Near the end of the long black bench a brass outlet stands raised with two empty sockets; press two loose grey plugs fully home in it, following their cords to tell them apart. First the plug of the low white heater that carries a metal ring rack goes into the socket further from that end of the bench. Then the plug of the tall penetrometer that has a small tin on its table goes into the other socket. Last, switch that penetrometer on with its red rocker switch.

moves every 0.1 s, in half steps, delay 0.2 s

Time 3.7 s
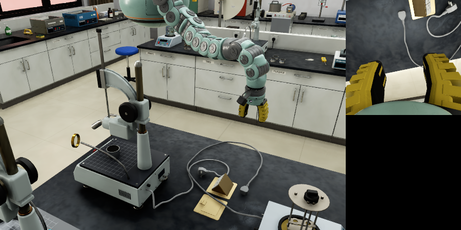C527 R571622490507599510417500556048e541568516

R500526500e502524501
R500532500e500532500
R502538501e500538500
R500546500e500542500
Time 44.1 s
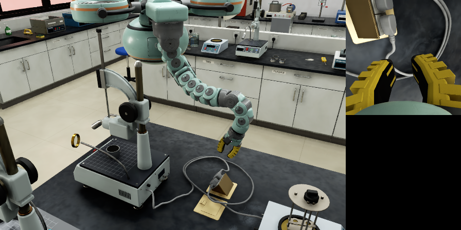C527 R556679518469594511416468543024e538622534

R500456500e499454502
R500452500e500452500
R502454501e500454500
R500456500e500456500
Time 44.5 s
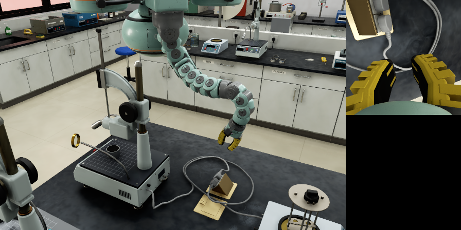C527 R555670519469594511416467543024e538612534

R500456500e500454500
R500454500e500454500
R500454500e500454500
R500456500e500454500
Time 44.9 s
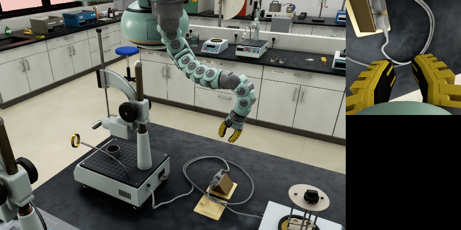C527 R555660519469594511416467543024e538602534

R500456500e500454500
R500456500e500454500
R500462500e501458503
R500472500e504464505
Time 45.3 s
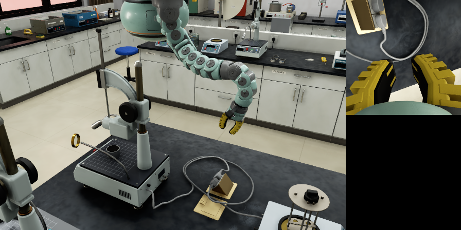C527 R556650519469594511416467543024e538592534

R500484500e502478504
hold
R499498502
hold
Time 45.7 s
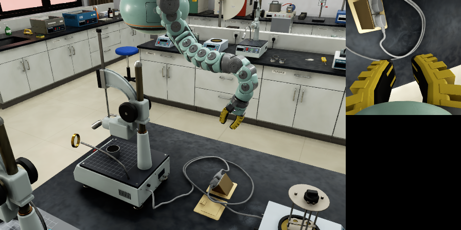C527 R556645519469594511416467543024e539585535

hold
hold
R502498492502496489476
R502496485503492479500e451506468
R501494479505488468500
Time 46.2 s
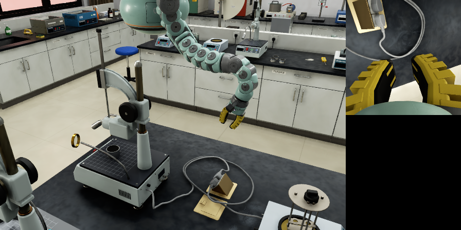C527 R556644519470595511415468542024e537585534

R503492483508486460500
R497482482508482456500
R492472481507480450500
R481458489504480447500
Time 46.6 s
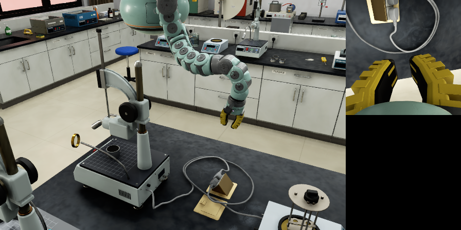C527 R556643514493599512406489533011e521586525

R476446497503478445500e383504485
R466436505499478448500e384502498
R464424506495478446500
R456424511495480450500
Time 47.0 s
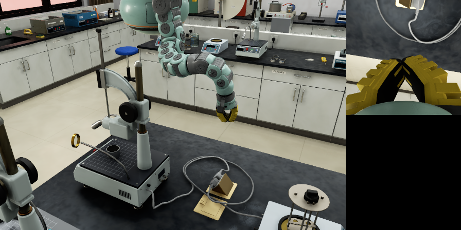C527 R552635512522596515404519520000e503585522

R456422515490482454500
R453420516488486458500
R451418515487488460500
R448418513486490461500e428502543
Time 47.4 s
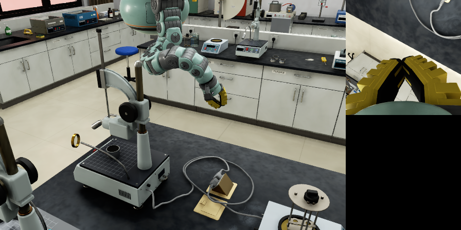C527 R543618515553584514415553503000e480583526

R441416513485492463500e428496545
R436414513484494465500e431494549
R427412512482500464500e434500556
R416410512482506464500e439508559
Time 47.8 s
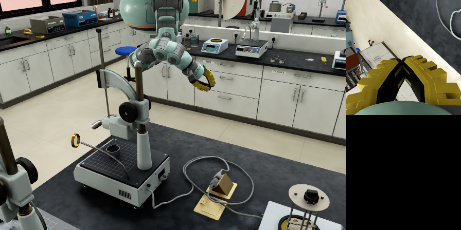C527 R531601519573568510433573490000e463582536

R408416513480512467500e447516564
R408426513479520469500e459520569
R406436516480530471500e467522578
R401444517481538474500e473522587
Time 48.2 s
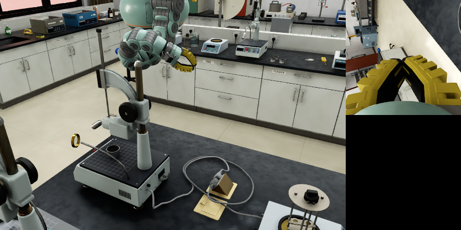C527 R513582522587548497452586481000e450583549

R398456518482544475500e485522591
R401468517486548477500e498524592
R403478518487548478500e507522586
R402486516491550480500
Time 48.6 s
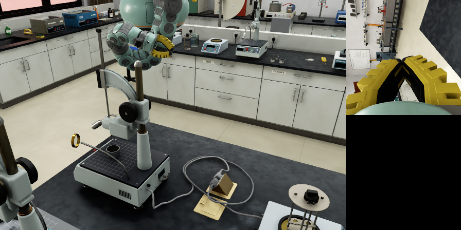C527 R492570526590529467464591480000e444588568

R401494517491552480500
R400500519492552481500
R396506521494552480500e526514562
R394512525496552479500e525510559
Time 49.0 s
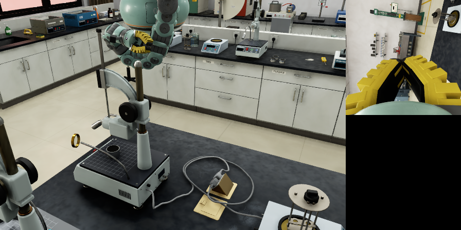C527 R471567530574512434471594484000e447593585

R390520532498552480500e523512551
R384526537498552480500e520510545
R386532546501548479500e516506540
R391536553502544480500e510502538
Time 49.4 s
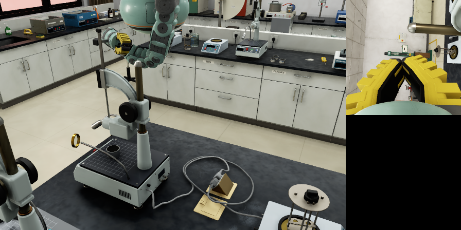C527 R448569536545500411481598490000e452596597

R402538558506540483500
R414534561511534486500
R427530559513528487500
R442526554512522488500
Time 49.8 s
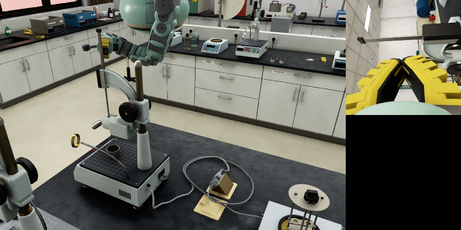C527 R425577548514497401493600496000e454597605

R453522547512516491500
R462518540511512493500
R473512526508508495500
R488506512504506498500
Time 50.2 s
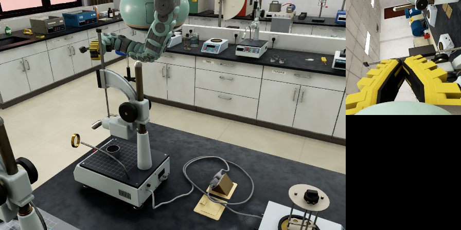C527 R412582560497505400502600505000e452593611

hold
hold
hold
hold
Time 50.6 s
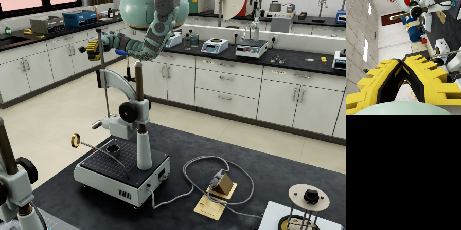C527 R409584563493508401504600508000e451592612

R498506499
R498512499e498508499
R500520500e501518503
R500526500e498528499
R500530500e498532499
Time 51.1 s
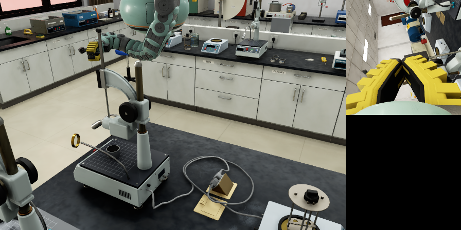C527 R409585563493508401504600508000e451593613

R500536500e498536499
R500542500e498544499
R500548500e498550499
R500554500e499552497
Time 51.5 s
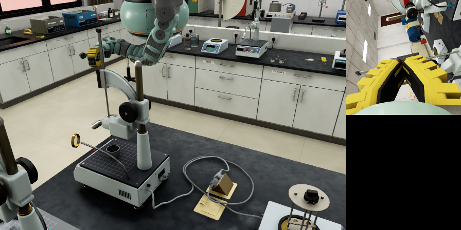C527 R409592563493508401504600508000e451600613

R500558500e501552498
R500554500e499548497
R500546500e500544500
R500544500e498546499
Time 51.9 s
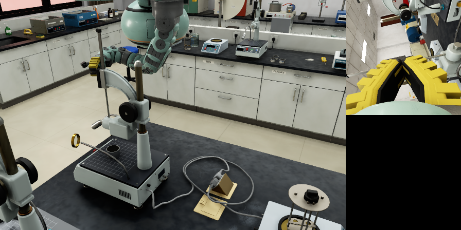C527 R409604563493508401504600508000e452611612

R502544501e498546499
R502544501e500544500
R500544500e498546499
R500544500e497546498
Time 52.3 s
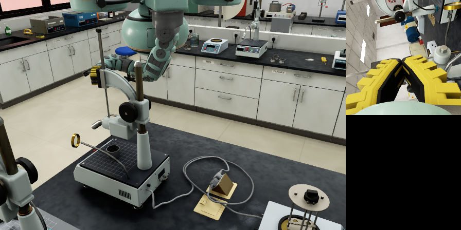C527 R409614563493508401504600508000e452621612

R500544500e498546499
R500546500e498546499
R500546500e498546499
R500546500e498546499
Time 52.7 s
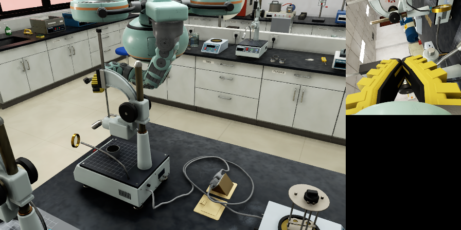C527 R409624563493508401504600508000e452631612

R500548500e498548499
R500544500e498546499
R500544500e498544499
R500546500e498546499
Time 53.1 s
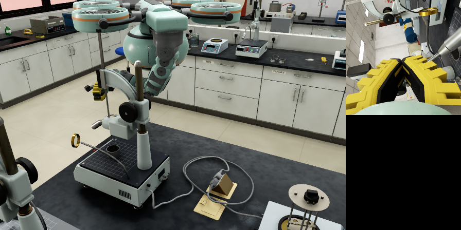C527 R409634563493508401504600508000e452641612

R500546500e498548499
R500546500e498546499
R500546500e498546499
R501544498e498546499
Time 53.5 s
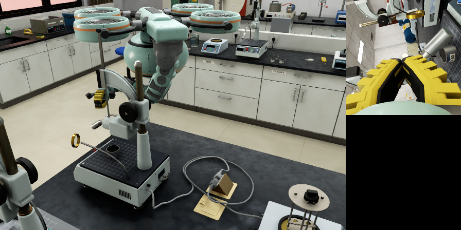C527 R409644563493508401504600508000e452651612

R500542500e498544499
R500546500e498546499
R500546500e498546499
R500544500e498546499
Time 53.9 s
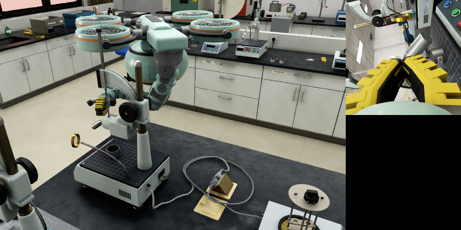C527 R409654563493508401504600508000e452661612

R500544500e498546499
R500546500e498546499
R500546500e498546499
R500544500e498546499
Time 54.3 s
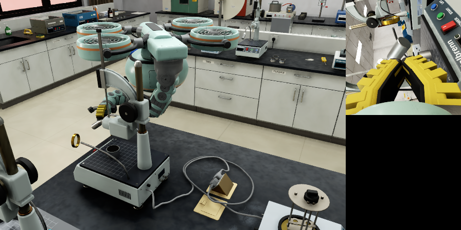C527 R409664563493508401504600508000e452671612

R500546500e500546500
R502546501e500546500
R502542501e498544499
R500534500e497540501
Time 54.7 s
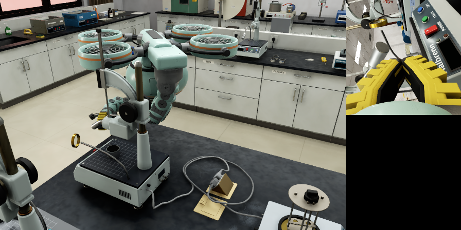C527 R409674563493508401504600508000e452681612

R498528499e497534501
R500522500e500524500
R500516500e499514497
R500510500e498510496
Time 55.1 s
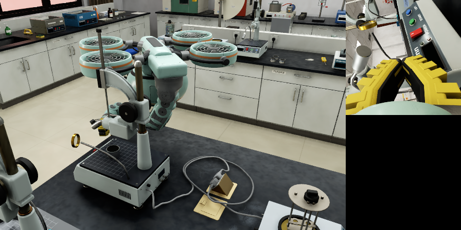C527 R409681563493508401504600508000e451689613

hold
hold
hold
R495500481499494502500
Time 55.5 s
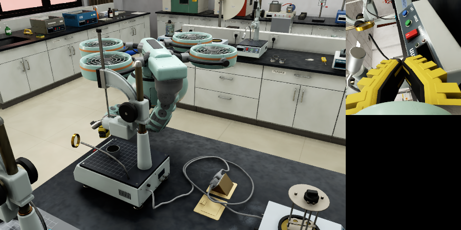C527 R409683563493508401504600508000e451691613

R487500460499490506500
R481500442498488508500
R480498437497488510500
R480498437497488510500
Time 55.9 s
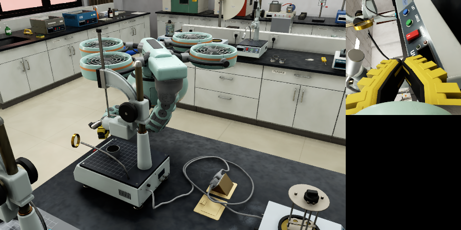C527 R407684559497508400502600508000e448692610

R481502439499490506500
R483504447
R484502457499500502500
R487502467
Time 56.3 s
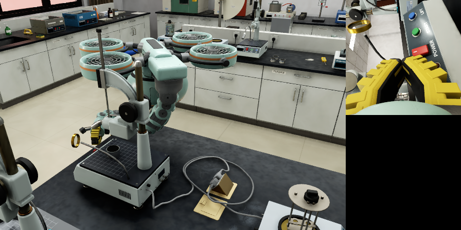C527 R403683545506505400495600505000e439692600

R492502474
R497502486
hold
R499500502
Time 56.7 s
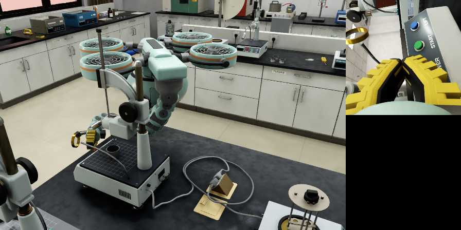C527 R400684537506505400494600505000e436692595

hold
hold
hold
R500502500
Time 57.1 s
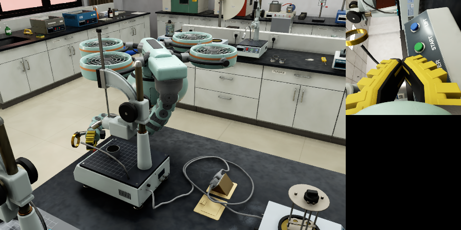C527 R400684537506505400494600505000e436692594

R504504498
R507504497
R507502497
R507500497
hold
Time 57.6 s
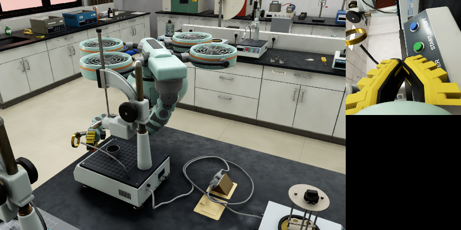C527 R400684536506505400494600505000e437693594

R504502498
R507502497
R507502497
R508502495
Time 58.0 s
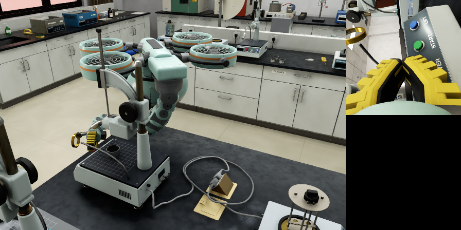C527 R401684536505505400494600505000e438693594

hold
R507502497
hold
R509502496
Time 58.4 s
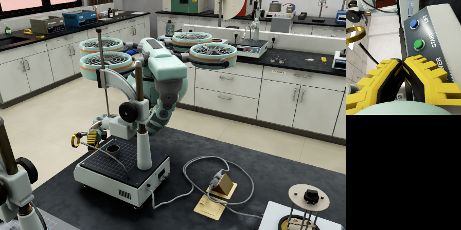C527 R402684536505505400494600505000e438694594

R510502495
R503500499500500500500
hold
R503502499501498498500
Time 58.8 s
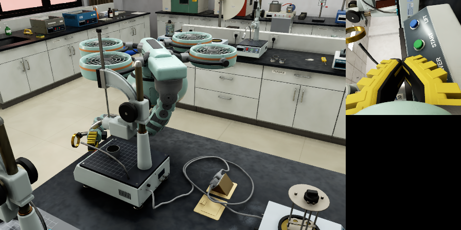C527 R402684536505505400494600505000e439694594

hold
hold
R503502499500500500500
R502502501500500500535
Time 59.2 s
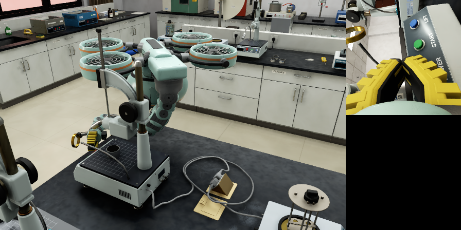C527 R402684536505505400494600505000e438694594

R488498512
R469492528500498500500
R458484542
R454482549
R463486546
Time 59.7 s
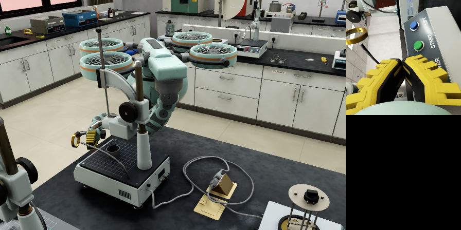C527 R399684539506505400495600505004e435692595

R472488535
R482490522
hold
hold
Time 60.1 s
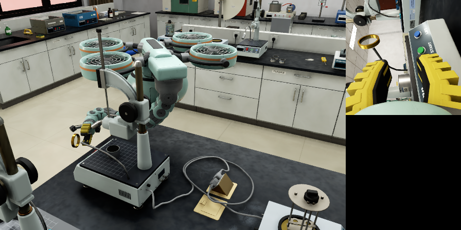C527 R391680548506505400494600505037e428685599

hold
hold
hold
hold
